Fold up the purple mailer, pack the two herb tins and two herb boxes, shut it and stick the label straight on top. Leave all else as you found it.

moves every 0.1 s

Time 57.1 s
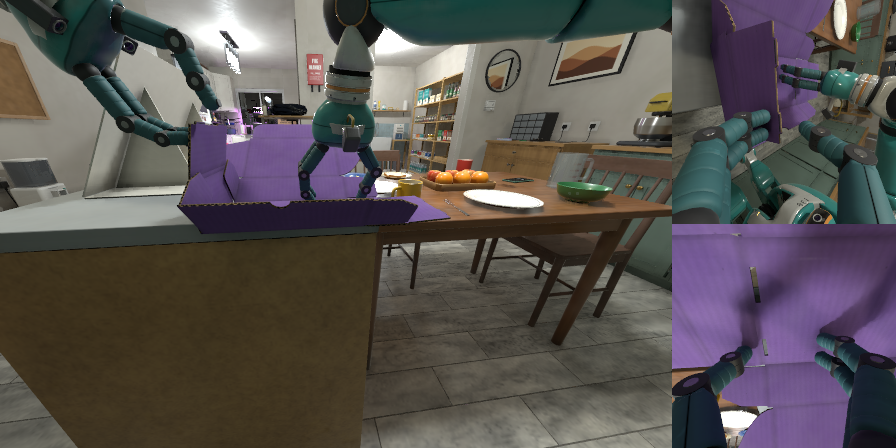C523 R499528344491596526401495484070t500456645i512544647m488543647e576472307 L461498322573566518567426498032t500525645i512477646m488475647e375478253

L494483504501501494500i500499500
L471476505502500500500i500499500m500502500
Ri500495501 L459484509506499506500m500502500
Rt500501501 L455494513509498510500m500501500
L454498516511498512500
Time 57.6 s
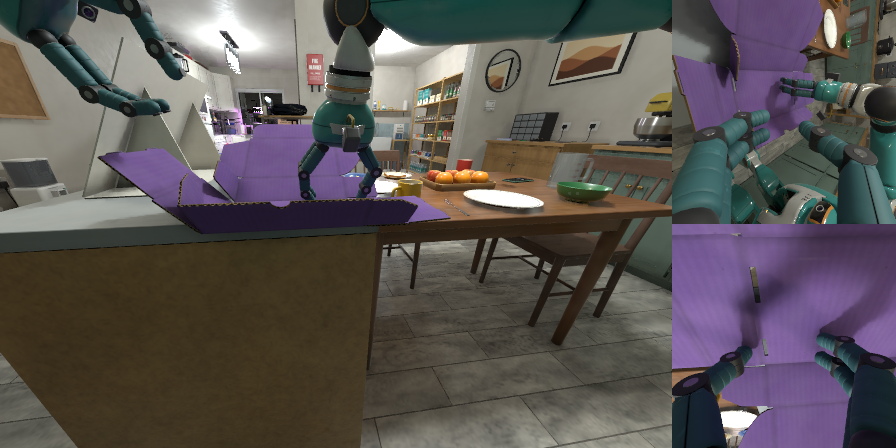C523 R499528344491596526401495484070t500456645i512544647m488543647e576472307 L446490326570567525570429492031t500525645i512476646m488477646e372474248

L464494514509497513500m500499500
L489485508503495517500
L507480504499494517500
L509488502499496510500
hold
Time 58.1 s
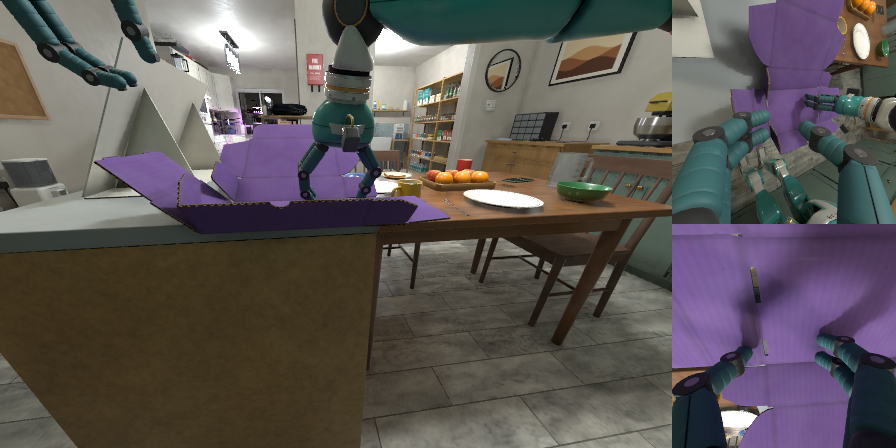C523 R499528344491596526401496484070t500456645i512544647m488543647e575472307 L439483330549580534586450493032t500525645i512476646m488476646e373465251

hold
Rt500501501
R503516497t500507500i500492500m500493500 L509505505500499505500
R502509497t500512500i500487500m500488500 L530516510501495517500
R503499497i500488500m500488500 L548524515503491526500
